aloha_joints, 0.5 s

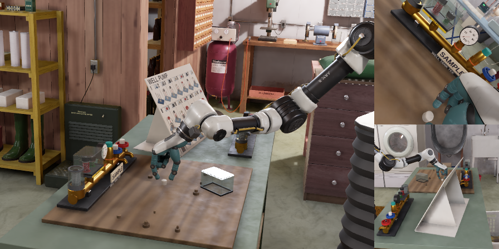R joints 16 35 75 8 -66 45, 484 -559 920, 0 0 -100, 66 -75 0, 14, tips 15 26 125, 15 67 126, 6 43 74, -10 40 66, -22 40 59. Torso joints 446. Base. Camera 1438 411 1482, -70 -65 -28, -69 72 4
[0.282, 0.611, 1.315, 0.145, -1.151, 0.780, 0.15, 0.015, 0.026, 0.125, 0.015, 0.067, 0.126, 0.006, 0.043, 0.074, -0.010, 0.040, 0.066, -0.022, 0.040, 0.059, 0.446, 0.000, 0.000, 0.000]

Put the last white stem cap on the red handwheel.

[0.287, 0.593, 1.276, 0.133, -1.117, 0.777, 0.15, 0.015, 0.026, 0.124, 0.015, 0.067, 0.126, 0.006, 0.044, 0.074, -0.010, 0.040, 0.066, -0.022, 0.040, 0.059, 0.446, 0.000, 0.000, 0.000]
